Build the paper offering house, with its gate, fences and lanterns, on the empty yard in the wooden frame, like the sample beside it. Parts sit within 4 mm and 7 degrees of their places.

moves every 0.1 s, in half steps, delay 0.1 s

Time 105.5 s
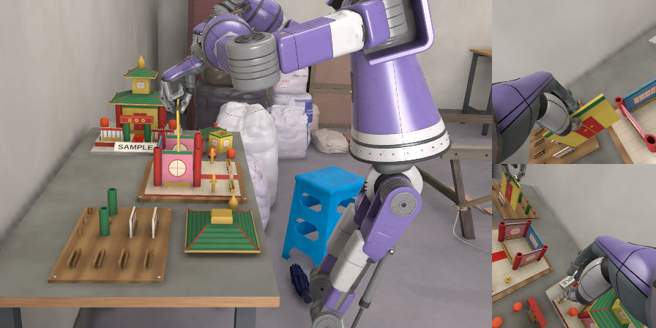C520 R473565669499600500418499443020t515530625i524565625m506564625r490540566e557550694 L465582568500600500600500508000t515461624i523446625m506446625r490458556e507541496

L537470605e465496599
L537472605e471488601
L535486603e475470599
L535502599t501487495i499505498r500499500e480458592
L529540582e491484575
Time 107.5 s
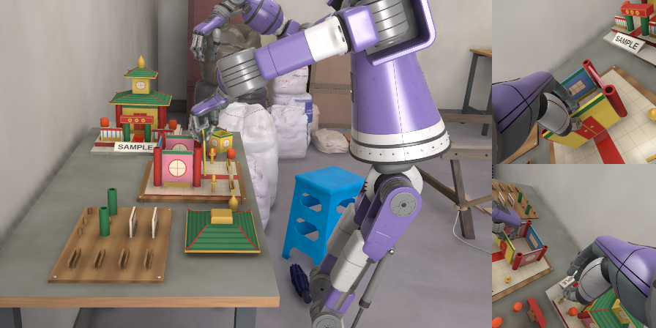C520 R473565669499600500418499443020t515530625i524565625m506564625r490540566e557550694 L477613607499600500600501506000t515461624i523445625m506446625r490457556e503553534

L484504499499504506500
L488504499498504504500
L494508501500502502500
L498514500
L500520500t500487496i499506498
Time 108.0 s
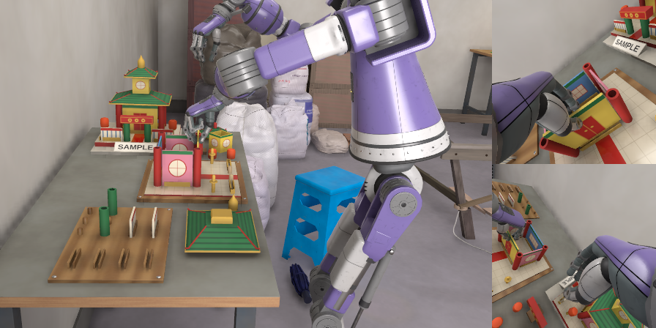C520 R473565669499600500418499443020t515530625i524565625m506564625r490540566e557550694 L473615607495600499600505502000t515461624i523445625m506446625r490457556e503553533

L500522500
L500522500
L500520500
L500512500
hold
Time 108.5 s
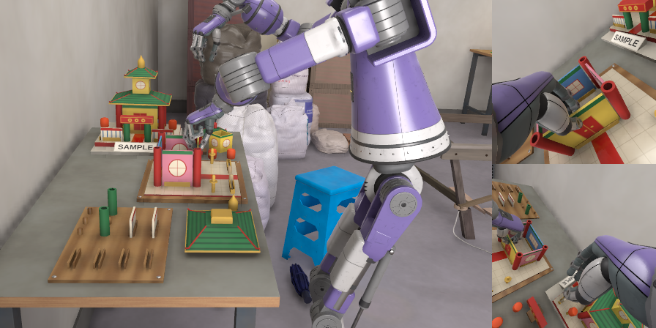C520 R473565669499600500418499443020t515530625i524565625m506564625r490540566e557550694 L473620607495600499600505503000t515461624i524445625m506446625r490457556e504555534

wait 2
Lt500494498i499503499m500504498
L500500500t501500500i500501500m500501500
Lt500501500i500499500m500499500
Lt500501500i500498500m500498500
Lt500502500i500497500m500497500
Lt500502500i500497500m500497500
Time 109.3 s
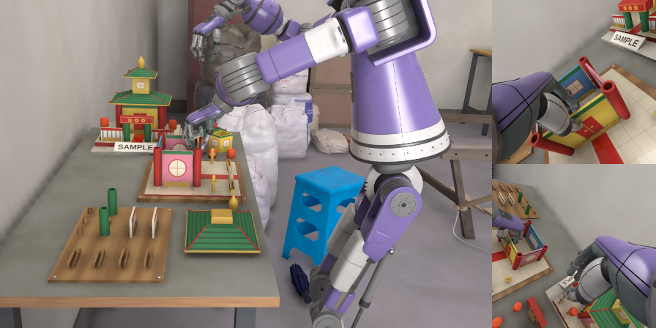C520 R473565669499600500418499443020t515530625i524565625m506564625r490540566e557550694 L473620607495600499600505503004t515463624i524444625m507445626r490457556e504556534

Lt500507500i500493500m500492500r500501504
Lr500501505
Lr500501505
Li500498500r500501505
L500496500t500502500i500498500m500498500r500501505
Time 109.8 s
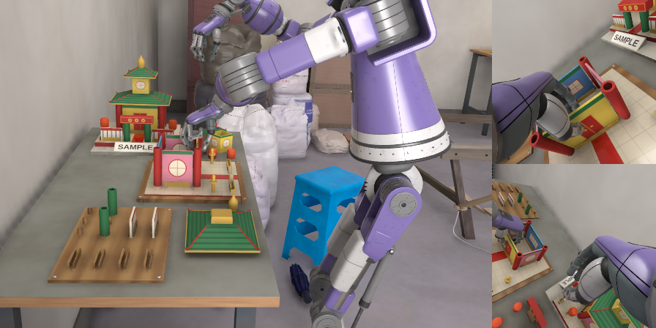C520 R473565669499600500418499443020t515530625i524565625m506564625r490540566e557550694 L473620607495600499600505503019t515470624i524436625m507436625r490458561e504556534

L500482500t500507500i500493500m500493500r500501504e492486499
L498464498
L491438487
L481422472
L463434445e485458443
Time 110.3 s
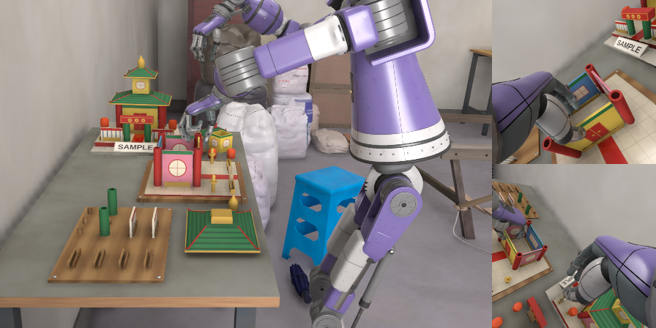C520 R473565670499600500418499443020t515530625i524565625m506564625r490540566e557550694 L472611605494600499600506503032t515477624i524430625m507429625r490460566e502552532

L449468424500498498500e492466430
L438496411e501478424
L438514411500498496500e510490429
L438520413e512494435
L438522411502496498500e515494438
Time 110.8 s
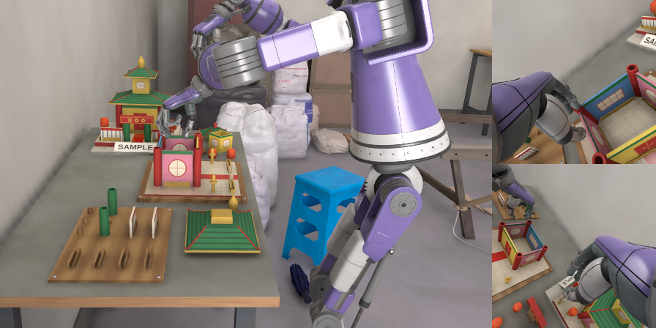C520 R473565669499600500418499443020t515530625i524565625m506564625r490540566e557550694 L458606585496600499600504504033t515477624i524429625m507429626r490460566e501545516

L440522413e515496444
L438522411502498498500e516494450
L438524411500498498500e514496457
L438520411500498498500e513496465
L440522413500498498500e511496471
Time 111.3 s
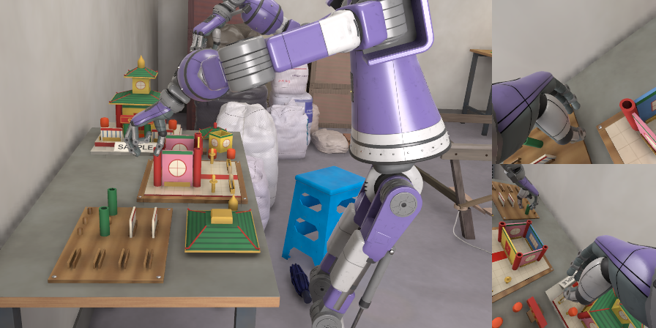C520 R473565669499600500418499443020t515530625i524565625m506564625r490540566e557550694 L443612563498600500600502506033t515477624i524429625m507429626r490460566e505543502

L440522413e510498479
L440528413502496498500e507502487
L447532424
L463540447
L484538477
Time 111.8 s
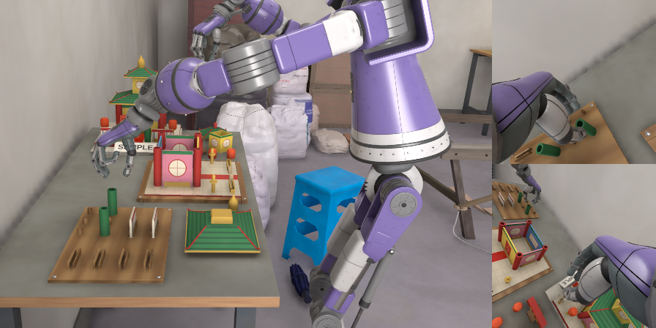C520 R473565669499600500418499443020t515530625i524565625m506564625r490540566e557550694 L428619542500600500600500508033t515477624i524429625m507429626r490460566e507543497

L495526494
hold
hold
hold
L502516502t500495500i500505500m500506500
L502532502
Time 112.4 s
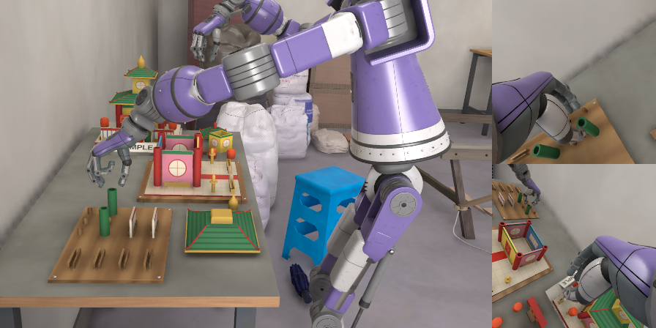C520 R473565669499600500418499443020t515530625i524565625m506564625r490540566e557550694 L427623540500600500600500508033t515477624i524429625m507429626r490460566e507546499

L502538502t500495500i500505500m500506500
L500532500t500495500i500505500m500506500
L500522500t500496500i500505500m500506500
L500512498t500496500i500505500m500506500
L500506500t500501500i500506500m500500499
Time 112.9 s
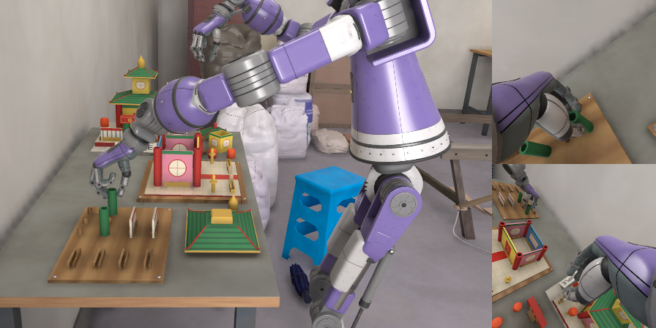C520 R473565669499600500418499443020t515530625i524565625m506564625r490540566e557550694 L427631540500600500600500508018t515470625i524437626m507438626r490460566e508550502

Li500506500
Lt500494498i499502499m499504498
Lt501488497i499501498m499506498r500500497
Lt501492498i500499499m500504499
Li500501499m500504499r500500497
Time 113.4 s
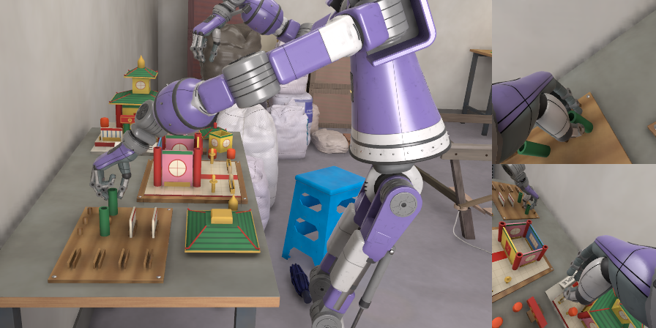C520 R473565669499600500418499443020t515530625i524565625m506564625r490540566e557550694 L427631540500600500600500508015t515470624i523441625m506440625r490460565e508551502

L500496500t500493499r500500497
L500478500m500505499
L500454502r500499497e496470480
L507422507
L516402517
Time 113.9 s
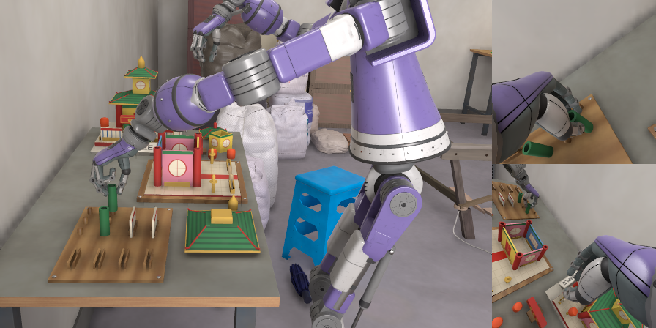C520 R473565669499600500418499443020t515530625i524565625m506564625r490540566e557550694 L427627540500600500600500508015t516469625i524440625m507439626r490459560e507548500

L533404535m499506498
L551420558t499492498i499502500r500499499
L567446574t499491497i499503500m500507497r500499498e494478501
L576466584e489488513
L580476591r500499498e486496525
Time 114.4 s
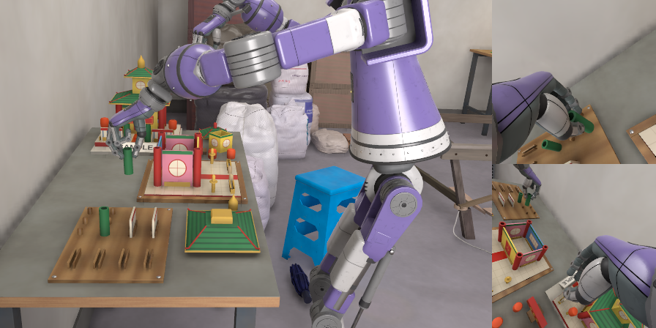C520 R473565669499600500418499443020t515530625i524565625m506564625r490540566e557550694 L437606551499600500600501508014t515469625i523440625m506440626r490458558e507539494

L580484589e485506533
L578480588e484506542
L580482587t500492498i500501499m499506497e480508550
L580482589t500493498e479508560
L580482589r500501501e480508568
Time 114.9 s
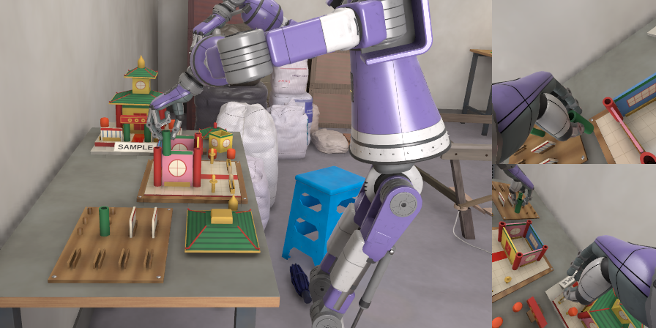C520 R473565669499600500418499443020t515530625i524565625m506564625r490540566e557550694 L457601573499600500600501508014t515470624i523441625m507440626r490457556e503540503

L580480589m500505498e483508576
L580482589r500501502e485510582
L578482588e490512587
L578484586e494512593
L580490589e501514600
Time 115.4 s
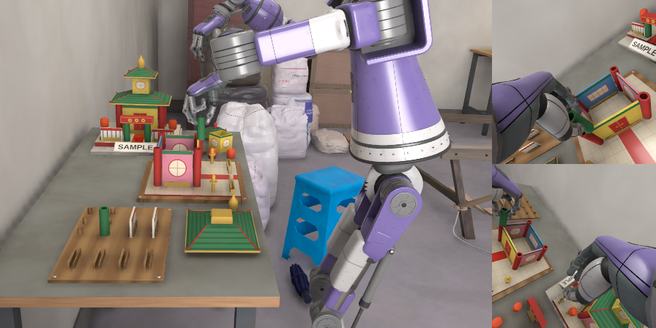C520 R473565669499600500418499443020t515530625i524565625m506564625r490540566e557550694 L478596596500600500600500508015t515470624i523441625m507440626r490458558e499542522

L578504586e511518597
L567536574i500500501e520532587
L549572554e526542564
L529600532e527552536
L511604513t500492498i500502499m499507497e531560513
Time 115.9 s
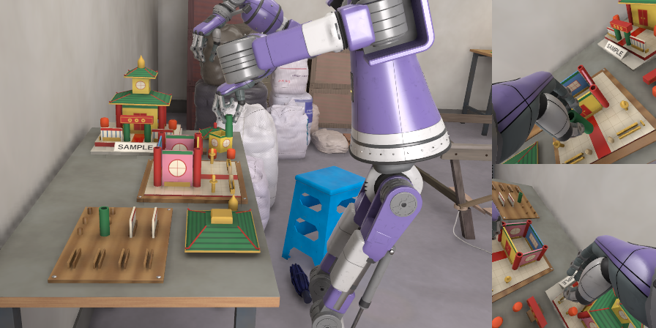C520 R473565670500600500418500443020t515530625i524565625m506564625r490540566e557550694 L496602616500600500600500508015t515470624i524440626m507440626r490458558e502549544

L502590502t500491498r500500499e532562497
L500564498i500502499r500499498
L500534498
Lt500494499i500501500m500506498
L500502500r500500501
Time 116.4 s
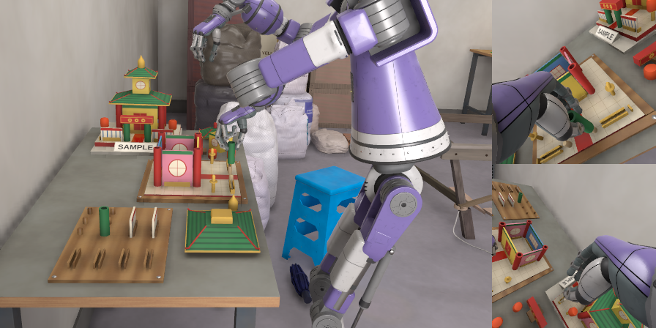C520 R473565669499600500418499443020t515530625i524565625m506564625r490540566e557550694 L497621617500600500600500508014t515469624i524441625m506440626r490457557e509561546

Lr500501501
L500500500498500500500
L498502504494500503500
L497508506492500505500e512512517
L498514504e515520511
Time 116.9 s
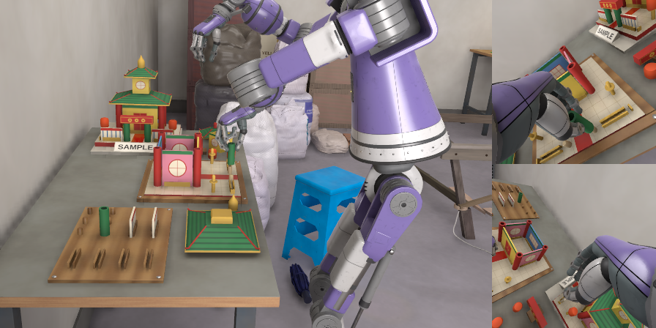C520 R473565669499600500418499443020t515530625i524565625m506564625r490540566e557550694 L497622617499600499600501508015t515470625i524441626m506440626r490458557e509561547

L500518500e516524501
L500522500e516522499
L500526500e516522499
L500526500e516522499
L500522500e514520499
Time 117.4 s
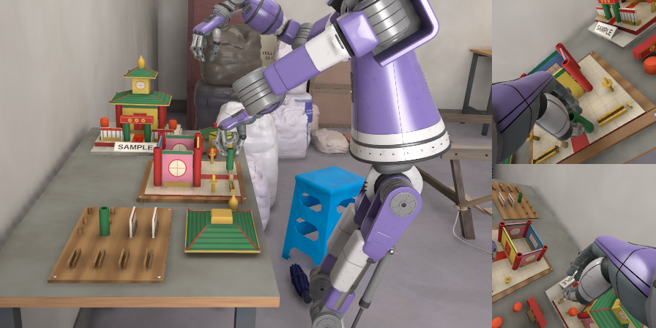C520 R473565669499600500418499443020t515530625i524565625m506564625r490540566e557550694 L497626618498600496600502508015t515470625i524441626m506440626r490458557e513566548

Le510512499
L500504500
hold
hold
Lt499495498m500504498r500500501
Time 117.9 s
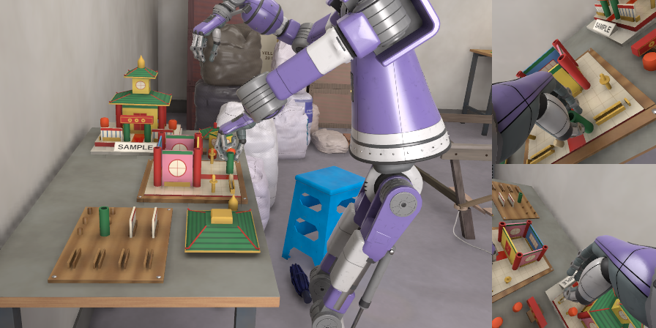C520 R473565669499600500418499443020t515530625i524565625m506564625r490540566e557550694 L497629618498600497600502508015t515470625i524441626m506440626r490458557e515569547

L500500500t500498500m500501500r500500501e506510499
Lt500501500i500499500m500499500r500500499
Lt500501500i500498500m500499500r500500499
Lt500502500i500497500m500498500
Lt500503500i500497500m500498500
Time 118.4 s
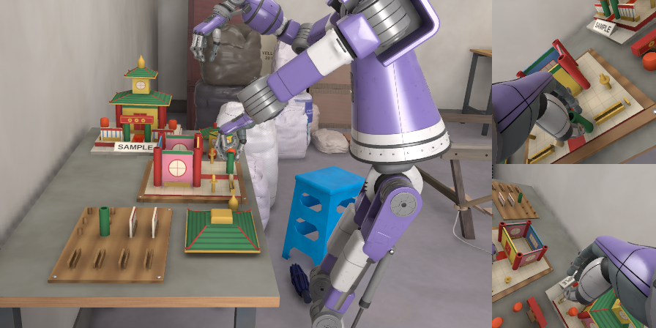C520 R473565669499600500418499443020t515530625i524565625m506564625r490540566e557550694 L497629618498600496600502508018t515472625i524439625m506439626r490458557e516570547

Lt500505500i500493500m500493500r500500502
Lt500507500i500490500m500490500r500501505
Lt500504500i500492500r500502506
L500492500t500500499i500498500m500498500r500501505
L500474500t500499500i499500500m500500499r500501504e506506495
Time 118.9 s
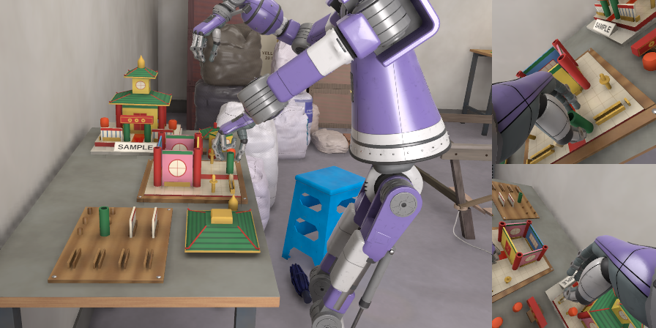C520 R473565669499600500418499443020t515530625i524565625m506564625r490540566e557550694 L497629618498600496600502508034t515478625i524429625m506428626r490460562e516570547

L498450496e499502492
L495424488e481480488
L484414473r500500501e466464475
L468420451i501500500e464464451
L453446428e469472426
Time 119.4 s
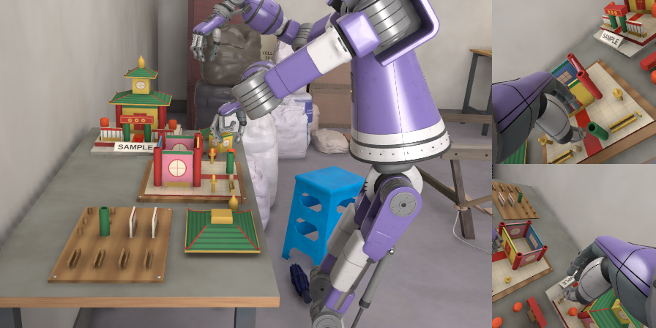C520 R473565670499600500418499443020t515530625i524565625m506564625r490540566e557550694 L495615616498600497600503508033t515477625i523430625m506429625r490460566e512566544

L444474413e478478410
L442494407e488480405
L439504405e495482402
L439506405502500498500e504480403
L440508407
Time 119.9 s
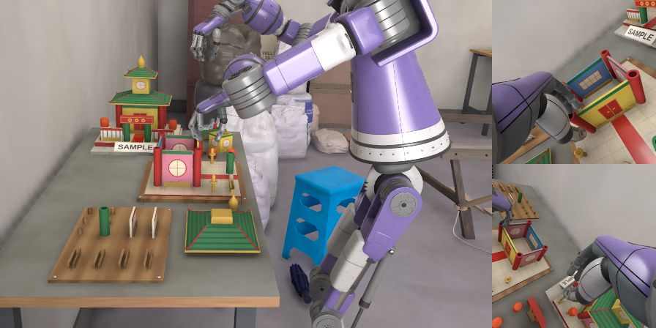C520 R473565669499600500418499443020t515530625i524565625m506564625r490540566e557550694 L480609592498600497600502508033t515477625i524430625m506429625r490460566e507561522

L437506405
L442508407
L439506405
L439508405502500500500
L439508403
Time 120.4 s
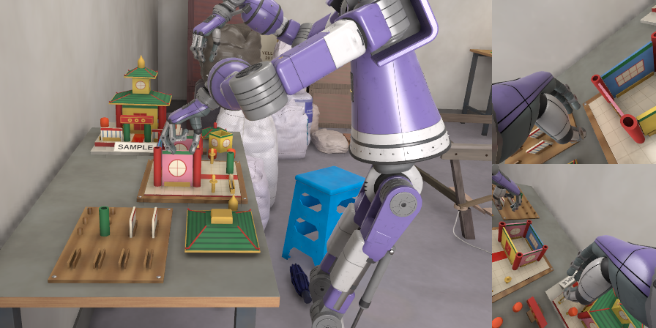C520 R473565669499600500418499443020t515530625i524565625m506564625r490540566e557550694 L465610568499600498600501508033t515477625i524430625m506429625r490460566e511556500

L439506405
L440506407
L440506407
L439506405502498500500e515476463
L440506407e511476471
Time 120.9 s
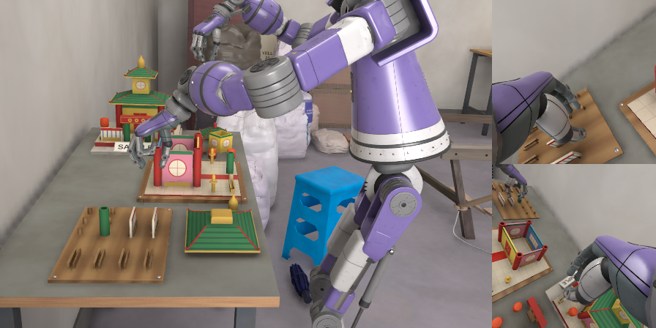C520 R473565669499600500418499443020t515530625i524565625m506564625r490540566e557550694 L449612544499600499600501508033t515477625i524430625m506429625r490460566e518551486

L440508407e508480477
L439506405
L444514409500500500500
L446526416502500500500
L458542435
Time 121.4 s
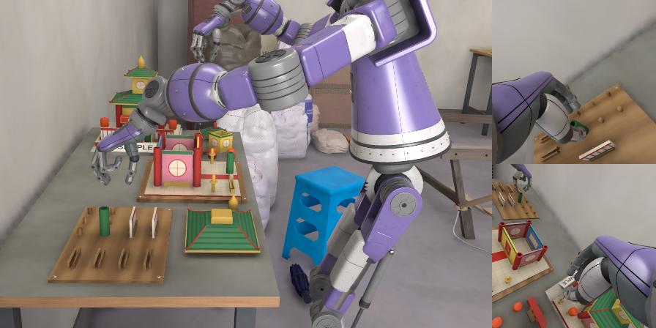C520 R473565669499600500418499443020t515530625i524565625m506564625r490540566e557550694 L434615520500600500600500508033t515477625i524430625m506429625r490460566e519546481

L477548464
L493540487
L500522498
hold
hold
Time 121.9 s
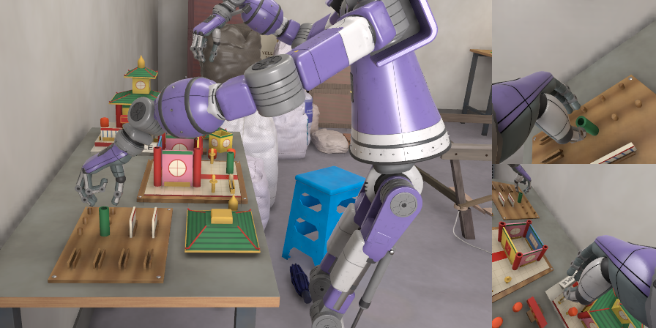C520 R473565669499600500418499443020t515530625i524565625m506564625r490540566e557550695 L430623513500600500600500508033t515477625i524430625m506429625r490460566e518550484

L500500500
L500508500t500494500i500505500m500504501
L500522500
L500534500t500494500i500506500m500505500
L500534500t500495500i500506500m500506500
L500530500t500495500i500506500m500506500
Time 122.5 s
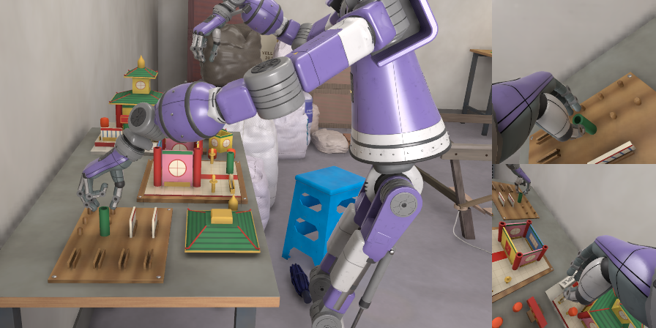C520 R473565669499600500418499443020t515530625i524565625m506564625r490540566e557550694 L430627513500600500600500508023t515471625i524435626m506433626r490460566e518551485

L500518500t500495500i500506500m500506500
L500508500t500499500i500506500m500501500
L500504500t500496499i499502500m500502499
Lt500491497i499502498m500504498r500500499
L500502500t501488496i499503498m500506497r500500497
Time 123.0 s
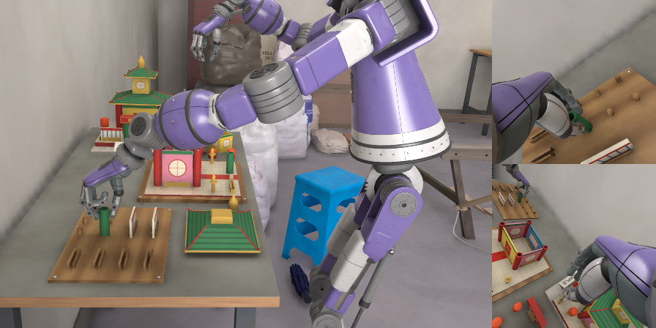C520 R473565669499600500418499443020t515530625i524565625m506564625r490540566e557550694 L430631513500600500600500508015t515469625i524442626m506438626r490460566e518554487

hold
Lt500491497r500500497
Lr500500497
L500490500
L500472500r500500497e499480488
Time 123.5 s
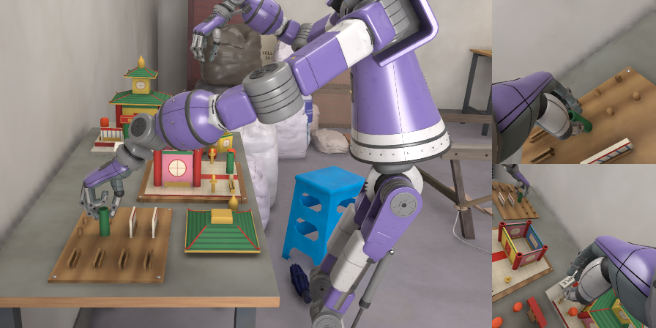C520 R473565669499600500418499443020t515530625i524565625m506564625r490540566e557550694 L430631513500600500600500508013t516467624i524441625m506438625r490460563e518554487

L505446508
L518424525r500499497
L538426547
L556448569
L568474586r500499498
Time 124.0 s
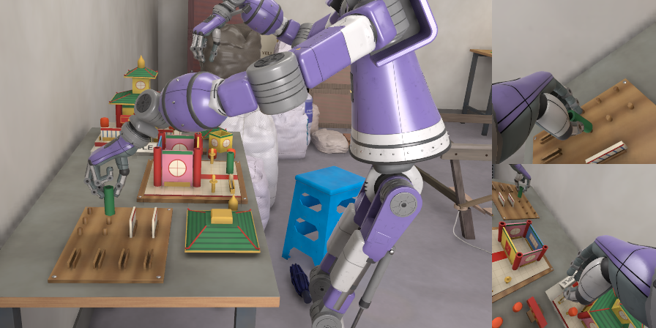C520 R473565669499600500418499443020t515530625i524565625m506564625r490540566e557550694 L432620516500600500600500508013t515468624i524441625m506438625r490459558e520548481

L572488592e502506502
L570492590
L572494592r500498499
L572496592
L573492594
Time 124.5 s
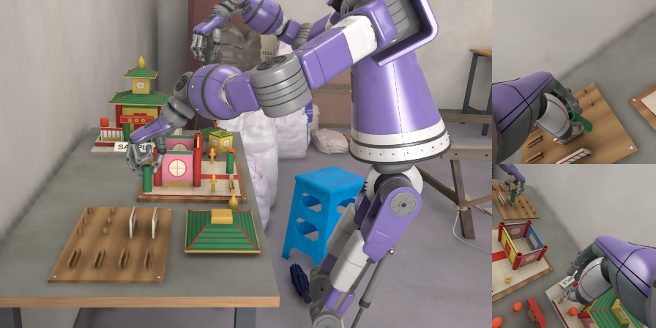C520 R473565669499600500418499443020t515530625i524565625m506564625r490540566e557550694 L451614540499600500600501509013t515468624i524441625m506438625r490458556e520550482

L572492592e479522540
L572494590e478522546
L570494590e477526556
L572494592e480530564
L575496594e480532574
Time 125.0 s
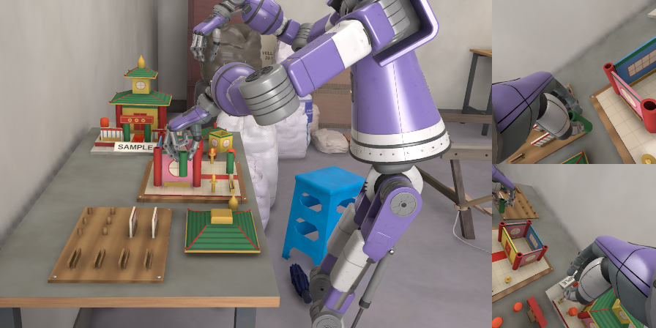C520 R473565669499600500418499443020t515530625i524565625m506564625r490540566e557550694 L468612561499600500600501509013t515468624i524441625m506438625r490456555e516556493

L575494594e483534580
L573494594e486532588
L572496592e490532593
L568506586e498532591
L563534579e511536583
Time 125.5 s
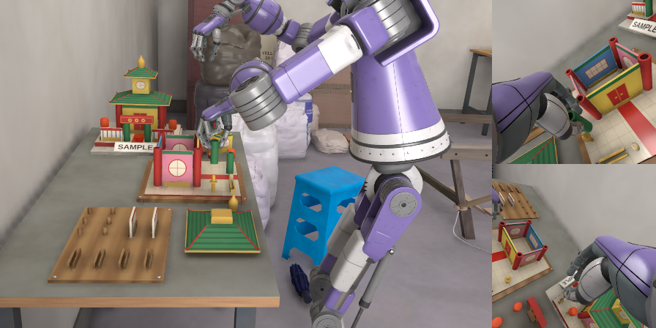C520 R473565669499600500418499443020t515530625i524565625m506564625r490540566e557550694 L488610587500600500600500509013t515468624i524441625m506438625r490456555e512564513

L547552560e518534563
L527558534
L509546511
L500522500
hold
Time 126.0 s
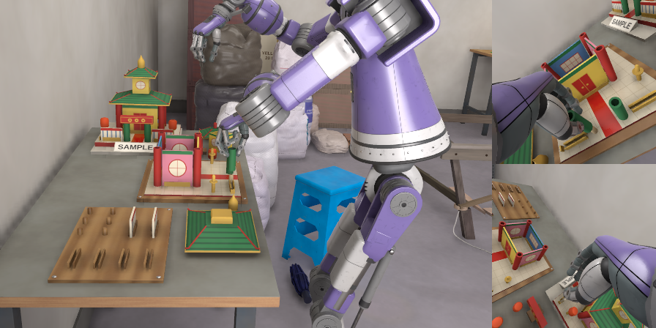C520 R473565669499600500418499443020t515530625i524565625m506564625r490540566e557550694 L498621600500600500600500509013t515468624i524441625m506438625r490456555e515572527

hold
hold
L500504504496500500500
L501508508492500503500
L501512508
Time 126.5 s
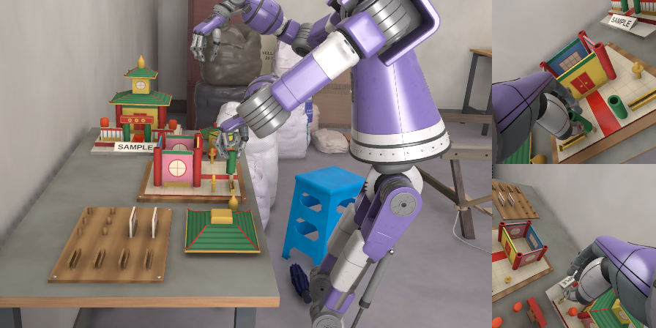C520 R473565669499600500418499443020t515530625i524565625m506564625r490540566e557550694 L498622600500600499600501508013t515468624i524441625m506438625r490456555e516572527

L500518504
L500522500
L500524498
L500524500
L500522500
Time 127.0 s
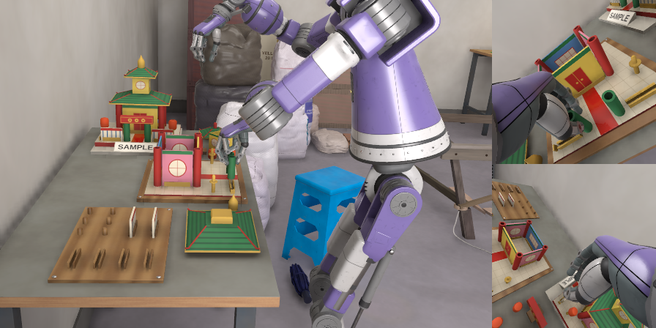C520 R473565669499600500418499443020t515530625i524565625m506564625r490540566e557550694 L498627601499600497600502508013t515468624i524441625m506438625r490456555e517574529

L500514500
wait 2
L500500500t500495499i500502499m500503499
Lt500499500i500499500m500501500
L500498500t500501500m500499500
Lt500502500i500498500m500498500
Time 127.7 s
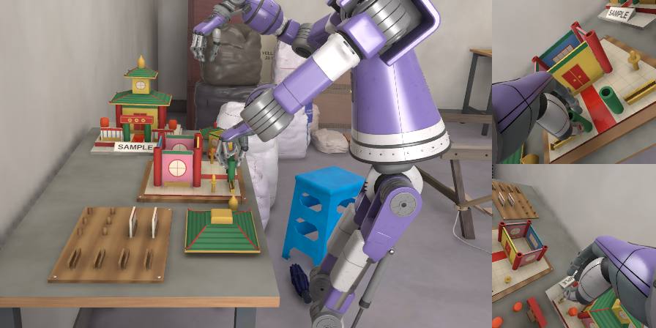C520 R473565669499600500418499443020t515530625i524565625m506564625r490540566e557550694 L499630601499600497600502508014t515468624i524441625m506438625r490456555e518575529

Lt500502500i500498500m500498500
Lt500503500i500497500m500497500
Lt500508500i500490500m500492500r500502504
Lm500493500r500501505
Lt500499500i500498500m500501500r500501505
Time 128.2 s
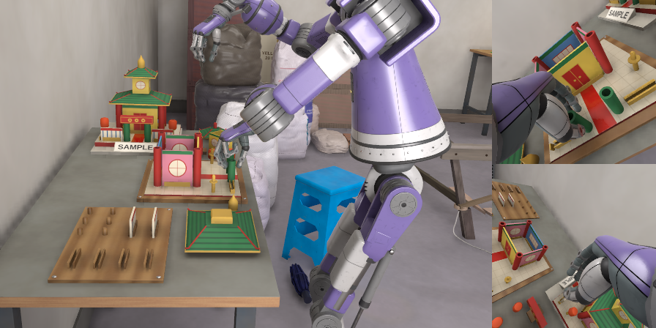C520 R473565669499600500418499443020t515530625i524565625m506564625r490540566e557550694 L499629601499600497600502508027t515475625i524433625m507431626r490458557e518575529

L500488500t500500499i500499500m500501500r500501506
L500468500t500499500e488486499
L493440489t500502500r500501504e479476488
L485422471r500501502e473468470
L471432442e477466442
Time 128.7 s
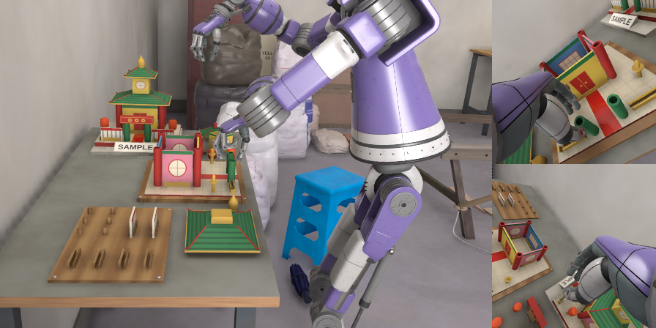C520 R473565670499600500418499443020t515530625i524565625m506564625r490540566e557550694 L498621599498600497600502508030t515476624i524431625m507431626r490459565e516572528

L457462417e486468413
L449494404500500498500r500500501e501472398
L447512398502500498500e513472394
L447520398e521472398
L447524398e526470405
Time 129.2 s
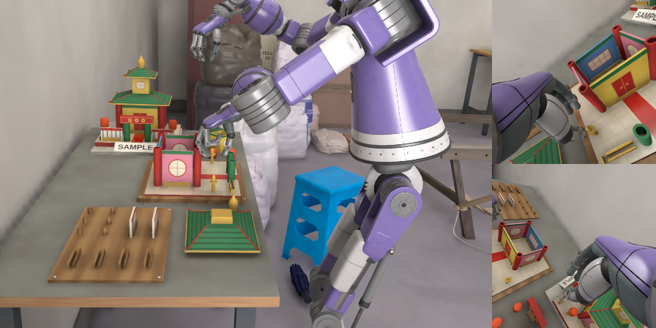C520 R473565669499600500418499443020t515530625i524565625m506564625r490540566e557550694 L486615577499600498600501508031t515476624i524431625m507431626r490460566e514564507

L447524400e529470413
L447522400502500500500e531468421
L449522400e534468429
L447520398e533468437
L447522400e531470447
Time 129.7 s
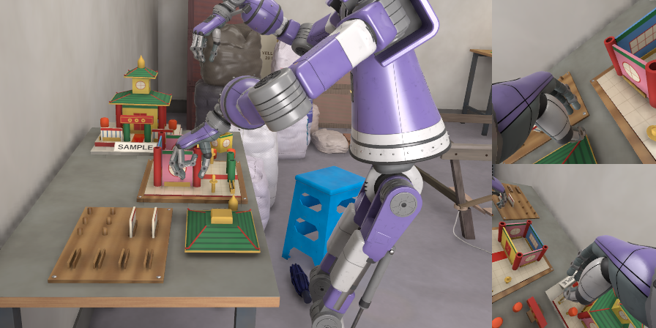C520 R473565669499600500418499443020t515530625i524565625m506564625r490540566e557550694 L473621552500600499600500508031t515476624i524431625m507431626r490460566e521556486

L447524398502500500500e528472453
L447520400e527474462
L451522402e521480470
L459516419e514484479
L469514441
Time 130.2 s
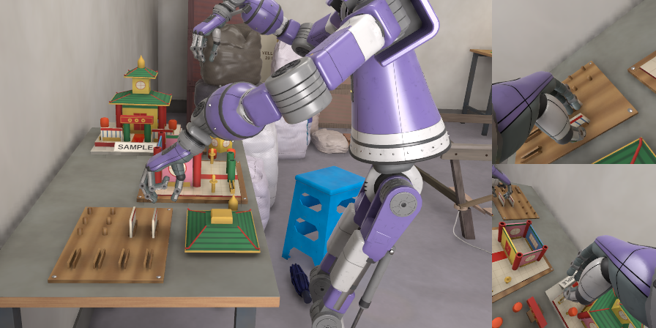C520 R473565669499600500418499443020t515530625i524565625m506564625r490540566e557550694 L460627526500600500600500508031t515476624i524431625m507431626r490460566e528550475

L481508468
L493502485
hold
hold
hold
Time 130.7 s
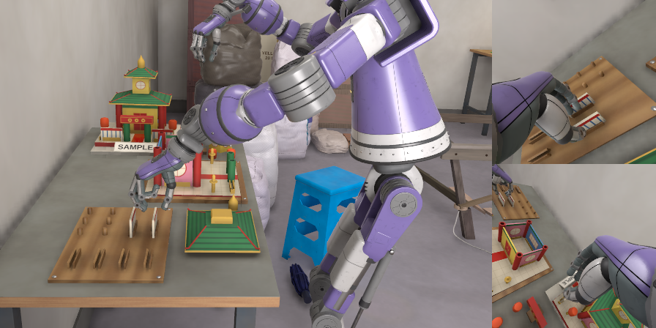C520 R473565669499600500418499443020t515530625i524565625m506564625r490540566e557550694 L456628520500600500600500508031t515476624i524431625m507431626r490460566e529548473

hold
hold
L500502502
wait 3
L500508500t500496500i499503500m500505500
L500518498t500495500i499504500m500506500
